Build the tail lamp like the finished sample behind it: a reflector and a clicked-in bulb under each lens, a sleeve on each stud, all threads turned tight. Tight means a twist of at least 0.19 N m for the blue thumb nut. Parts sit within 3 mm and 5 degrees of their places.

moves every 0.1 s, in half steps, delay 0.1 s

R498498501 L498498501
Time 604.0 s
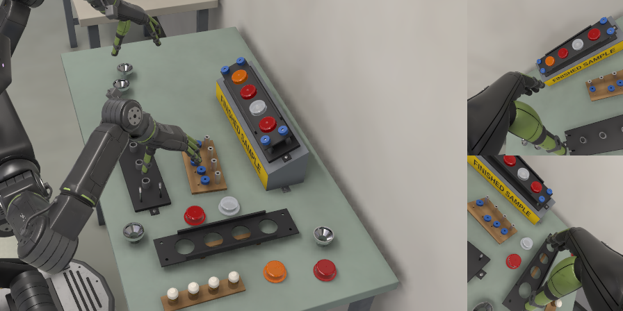C544 R474750505500600500587500550096t515488623i521606624m504606625r487607622l472604602e425732429 L447726585499600500413500450096t515512623i521394624m504394625r487393622l472396602e372707621

B500496500
B501486501
B503474503
B505462504
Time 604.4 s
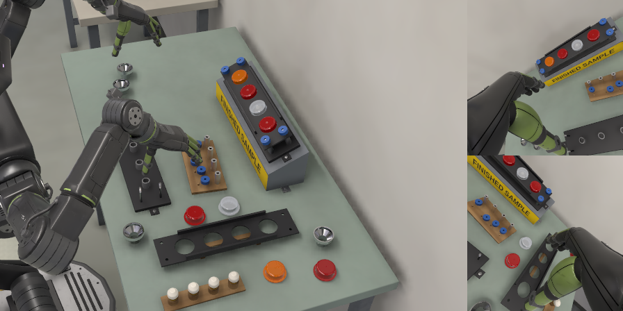C544 R475750503500600499587500550096t515488623i521606624m504606625r487607622l472604602e426732427 L448726584500600500414500450096t515512623i521394624m504394625r487393622l472396602e374707619

B505454504
B506450505
B506450505
B505455505
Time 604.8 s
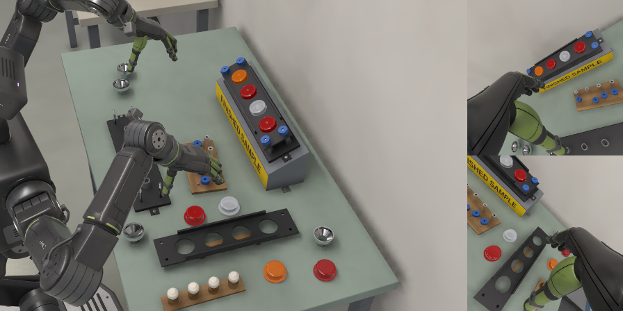C544 R489750487500600500586500551096t515488623i521606624m504606625r487607622l472604602e438732413 L461726567499600500414500449096t515512623i521394624m504394625r487393622l472396602e384707604

B504463503
B503475502
B501488501
hold
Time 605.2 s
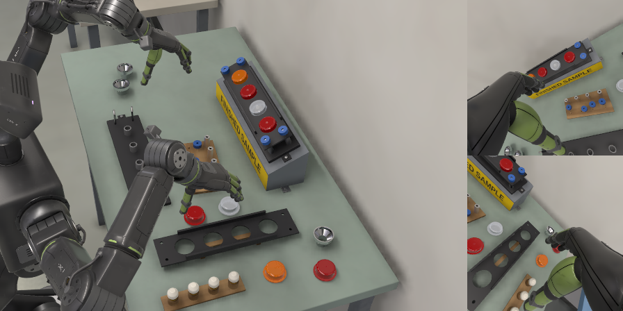C544 R498751477500600500585500552096t515488623i521606624m504606625r487607622l472604602e450731401 L470726556499600501415500448096t515512623i521394624m504394625r487393622l472396602e393707591

hold
hold
hold
hold
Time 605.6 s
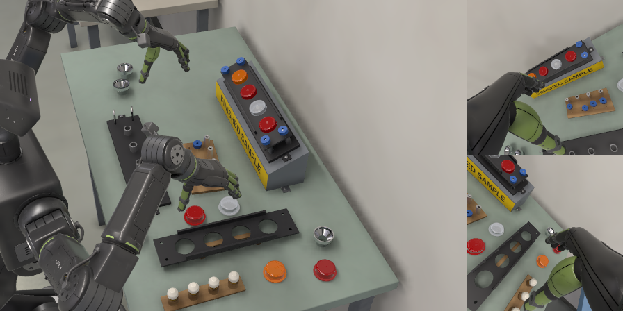C544 R497750478500600500585500552096t515488623i521606624m504606625r487607622l472604602e450731400 L468726558500600500415500448096t515512623i521394624m504394625r487393622l472396602e393707591

hold
hold
hold
R497498503 L497498503
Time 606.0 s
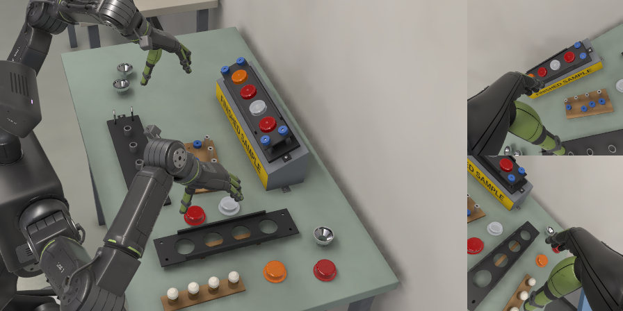C544 R498750477500600500585500552096t515488623i521606624m504606625r487607622l472604602e450732400 L469726556499600500415500448096t515512623i521394624m504394625r487393622l472396602e393707590

Lr500504501
Li501500500m501500500r500524499l501512505
Li502500500m502500500r501557481l504543504
Li502500500r502558455l507562480
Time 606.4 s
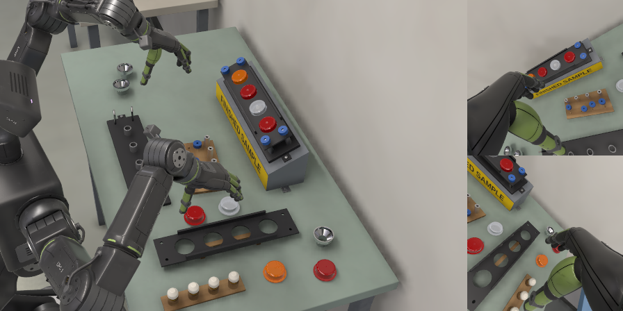C544 R498750477500600500585500552096t515488623i521606624m504606625r487607622l472604602e450732400 L469726556499600500415500448096t515512623i522395624m505394625r487412622l473405606e393707590

Lr503535451l505548455
Lr501510469l502520458
Ll500501480
Ll501499495
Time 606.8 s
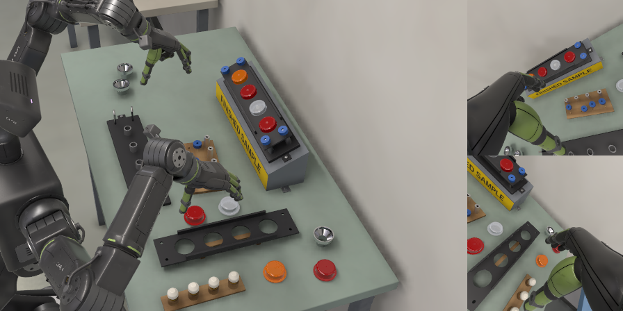C544 R497750477500600500585500552096t515488623i521606624m504606625r487607622l472604602e450732400 L469726557499600500415500448096t515512623i523394624m506394625r490461571l478462564e393707590

R501498498500502500500 L497502497500502500500t500492501i500511501m500508500r500499496l501499496
R505498491500506500500 L495512490500508500500t500488501i500515501m500512500
R512498483500512500500 L490522478500514500500t500486501i501513500m500512500
R522498471500518500500 L486538464500522500500t500488500i501504500m500512500
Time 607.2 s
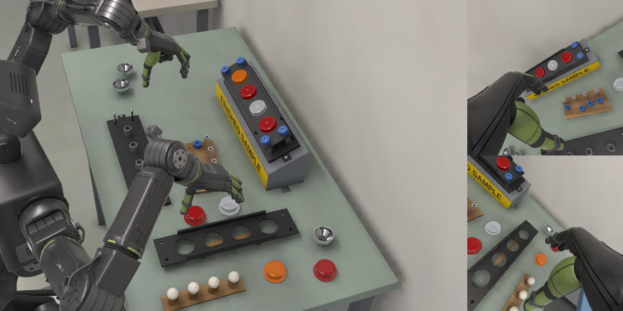C544 R499750475500600500588500548096t515488623i521606624m504606625r487607622l472604602e450733399 L468729554499600500412500453078t515500624i523409625m506405625r490460566l479461559e393708591

R529498461500524500500 L484550451500530500500t500494500i500505500m500505500
R534498454500530500500 L484556446498536499500t500496500m500505500
R537498451498532499500 L483558444498536499500t500494500
R540496450498532499500 L481558443500536500500t500499500m500501500e513518513
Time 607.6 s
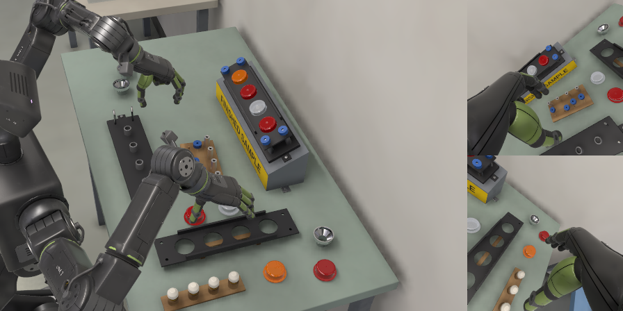C544 R506750467500600500595500531096t515488623i521606624m504606625r487607622l472604602e449734398 L466739544500600500404500473066t515493624i524414625m506412625r490460566l479461559e394711595

R537498451498532499500 L481558443500536500500m500501500e514516509
R533498456498530499500 L481560441498536499500
R526498464501524498500 L483560442498536499500
R519498475500516500500 L483558444498538499500
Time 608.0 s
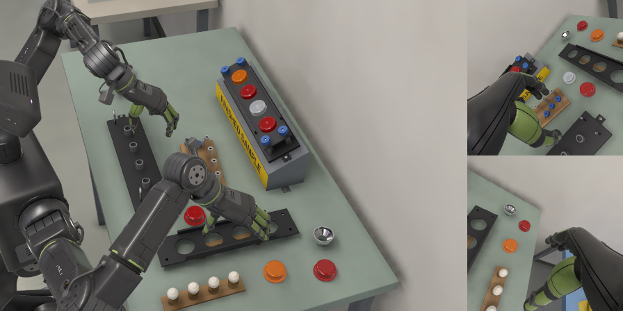C544 R514750456500600500600500509096t515488623i521606624m504606625r487607622l472604602e449734398 L462753531500600501400500499064t515493624i523414625m506413625r490460566l479461559e398715598

R511498485498510499500 L483558444500538500500
L483558444500536500500
L483560444498536499500e533524490
L481560441498536499500
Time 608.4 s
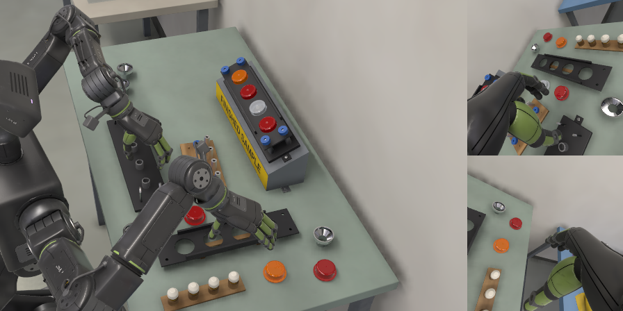C544 R516750453500600500600500503096t515488623i521606624m504606625r487607622l472604602e449734398 L458766518500600501404500527064t515493624i523414625m506414625r490460566l479461559e405721598

L481558441500536500500
L481558441500536500500
L483558444498536499500
L483556448498534499500
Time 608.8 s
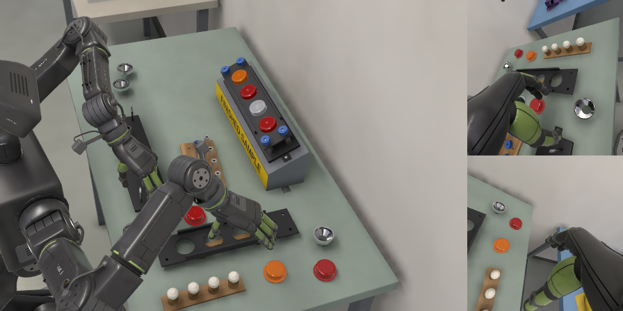C544 R516750453500600500600500503096t515488623i521606624m504606625r487607622l472604602e449734398 L455779505500600501415500552064t515493624i523414625m506414625r490460566l479461559e413727594

L485546455498528499500
L490532467498520499500
L492520480500514500500
hold
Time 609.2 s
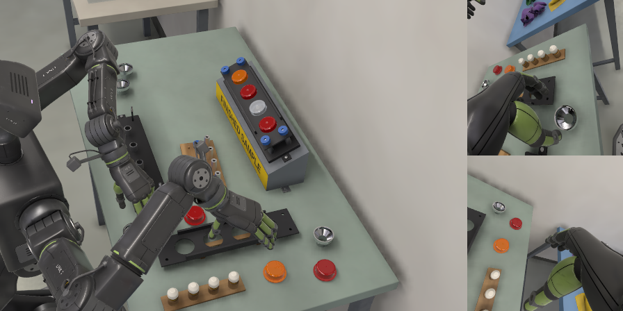C544 R516750453500600500600500503096t515488623i521606624m504606625r487607622l472604602e449734398 L452789496500600500426500568064t515493624i523414625m506414625r490460566l479461559e420734590

L498500499
L499498502
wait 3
R497496501
R497496503 L497496503
hold
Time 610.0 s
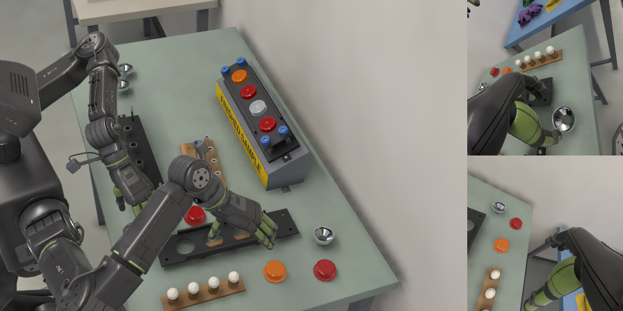C544 R516750453500600500600500503096t515488623i521606624m504606625r487607622l472604602e449734398 L452789496500600500427500569064t515493624i523414625m506414625r490460566l479461559e421735589

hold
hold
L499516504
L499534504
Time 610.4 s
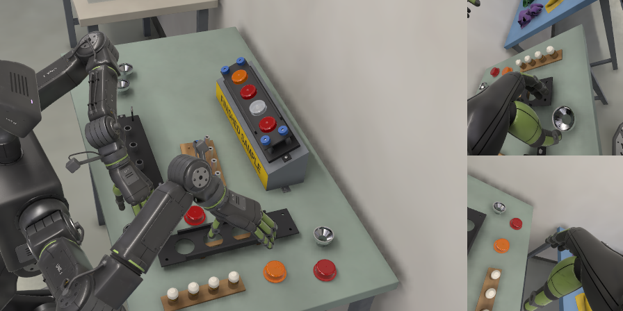C544 R516750453500600500600500503096t515488623i521606624m504606625r487607622l472604602e449734398 L452789496500600500427500569064t515493624i523414625m506414625r490460566l479461559e421735589

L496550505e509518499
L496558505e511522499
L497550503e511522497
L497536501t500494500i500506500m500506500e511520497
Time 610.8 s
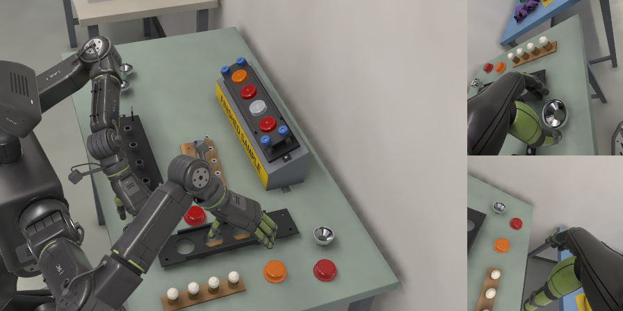C544 R516750453500600500600500503096t515488623i521606624m504606625r487607622l472604602e449734398 L451801497500600500427500569064t515493624i523414625m506414625r490460566l479461559e423739590

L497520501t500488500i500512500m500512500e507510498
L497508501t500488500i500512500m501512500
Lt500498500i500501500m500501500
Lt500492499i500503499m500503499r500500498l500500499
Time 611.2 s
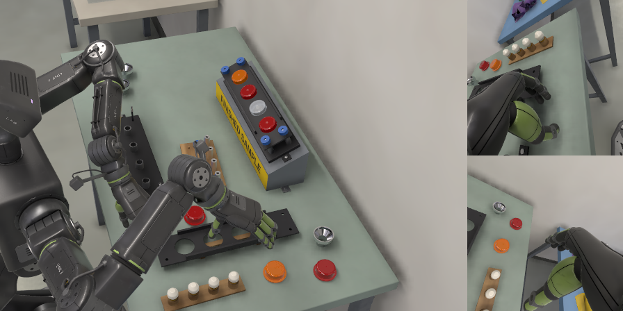C544 R516750453500600500600500503096t515488623i521606624m504606625r487607622l472604602e449734398 L451805497500600500427500569042t515482624i523425625m506425625r490460566l479461559e424742590

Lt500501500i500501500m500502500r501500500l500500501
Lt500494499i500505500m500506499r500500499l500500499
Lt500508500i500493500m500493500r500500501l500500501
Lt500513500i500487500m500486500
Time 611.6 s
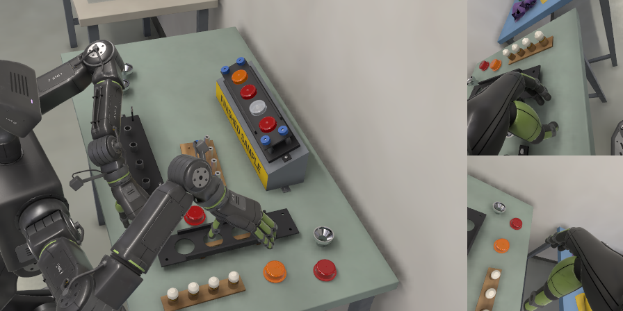C544 R516750453500600500600500503096t515488623i521606624m504606625r487607622l472604602e449734398 L451805497500600500427500569036t515479624i523427625m506428625r490460565l479461559e424742590

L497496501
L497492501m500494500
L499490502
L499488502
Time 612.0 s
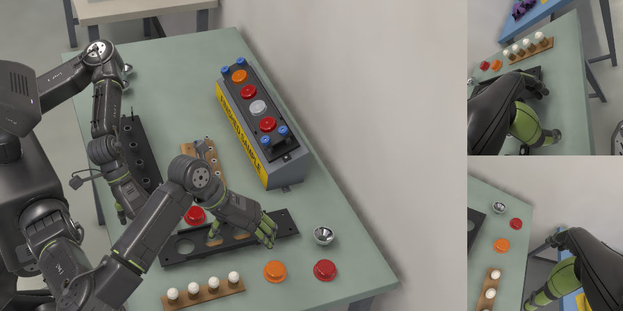C544 R516750453500600500600500503096t515488623i521606624m504606625r487607622l472604602e449734398 L451804497500600500427500569063t515492624i524414625m506414625r490460566l478461560e424741590

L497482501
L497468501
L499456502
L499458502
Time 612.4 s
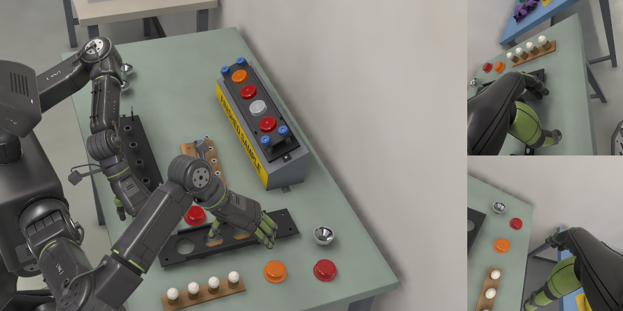C544 R516750453500600500600500503096t515488623i521606624m504606625r487607622l472604602e449734398 L451799497500600500427500569064t515493624i524414625m506414625r490460566l478461560e423739590

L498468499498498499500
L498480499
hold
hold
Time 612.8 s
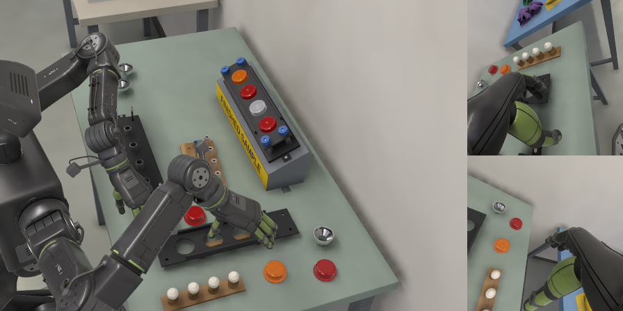C544 R516750453500600500600500503096t515488623i521606624m504606625r487607622l472604602e449734398 L451793497500600499427500568064t515493624i524414625m506414625r490460566l478461560e421736590

hold
L506500506500496500500
L517500514500488500500
L531498523500478500500
L541498528500470500500e496486494
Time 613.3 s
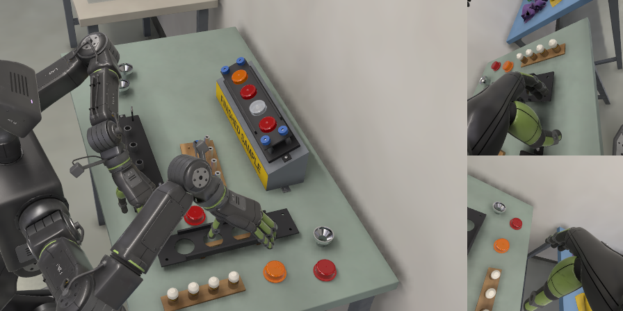C544 R516750453500600500600500503096t515488623i521606624m504606625r487607622l472604602e449734398 L454794498500600500423500564064t515493624i524414625m506414625r490460566l478461560e421736590

L549500531500466500500
L551500531500466500500
L546500532502466501500
L541498528502470501500
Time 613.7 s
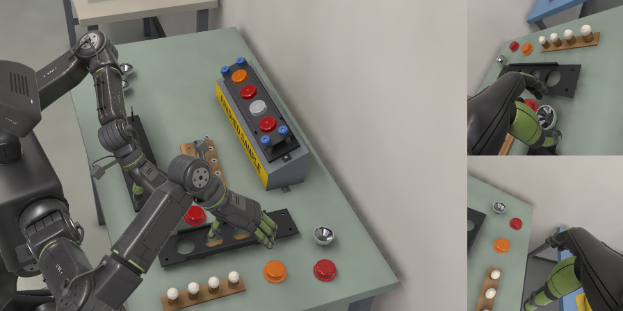C544 R516750453500600500600500503096t515488623i521606624m504606625r487607622l472604602e449734398 L465794505500600500409500542064t515493624i524414625m506414625r490460566l478461560e421735590

L529498520501478498500
R497496501 L518498514501486498500
hold
hold
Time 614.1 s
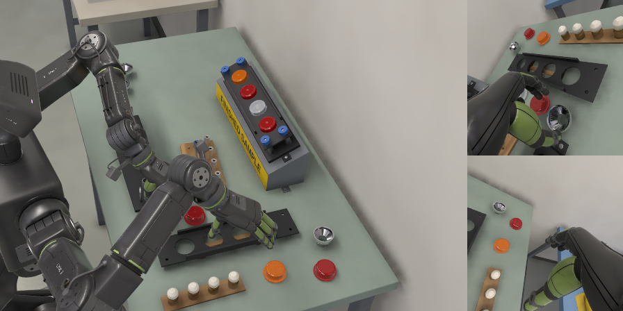C544 R516750453500600500600500503096t515488623i521606624m504606625r487607622l472604602e449734398 L471794509500600500404500529064t515493624i524414625m506414625r490460566l478461560e421734588

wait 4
L498498499
hold
hold
L497498501
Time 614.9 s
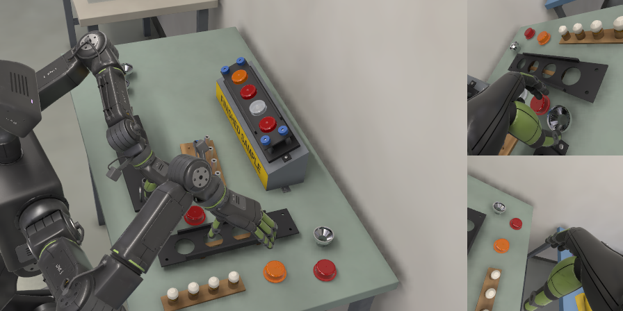C544 R516750453500600500600500503096t515488623i521606624m504606625r487607622l472604602e449734398 L471794508500600501404500529064t515493624i524414625m506414625r490460566l478461560e421734588

L497500501
L496510505
L494524506
L493534508497500501500e503512503
L496538507
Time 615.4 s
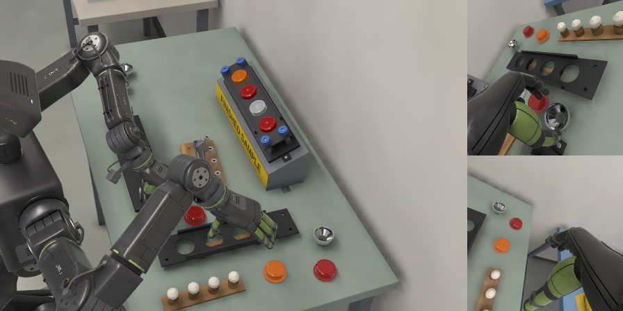C544 R516750453500600500600500503096t515488623i521606624m504606625r487607622l472604602e449734398 L470798509500600500404500529064t515493624i524414625m506414625r490460566l478461560e421736589

L498532506
L497524501t500493500i500506500m500506500
L497514501t500487500i500512500m500512500
L497506501t500488500i500512500m500512500
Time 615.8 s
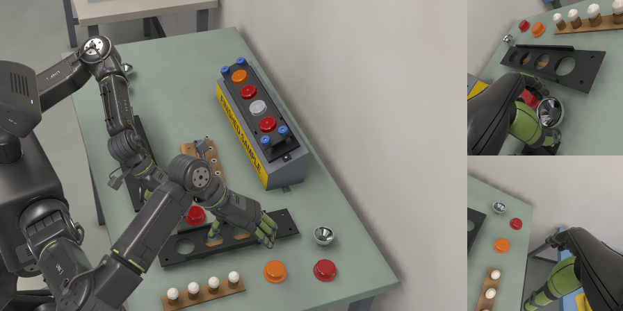C544 R516750453500600500600500503096t515488623i521606624m504606625r487607622l472604602e449734398 L470804510499600499404500529056t515489624i524418625m506417625r490460566l478461560e422738590

Lt500496500i500501500m500501500l501500499
L497500501t501490499i500501500m500501499r500500498l501500498
Lt501483497i499505499m500505498r500500497l501500497
Li499507499m500507498r500500497
L497496501t501483497i499510498m500510498r500500497l501500497
